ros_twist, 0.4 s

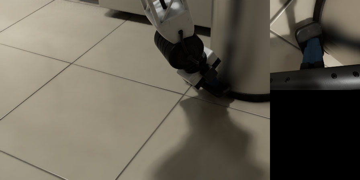R 518 -873 52, 20 -54 -82, 28 -77 58, 0. Camera -319 -507 684, 80 -15 -58, -24 -97 -8

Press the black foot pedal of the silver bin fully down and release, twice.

twist: {linear: {x: 0.000, y: 0.000, z: -0.046}, angular: {x: 0.00, y: 0.00, z: 0.00}}
gripper: {position: 0.000}
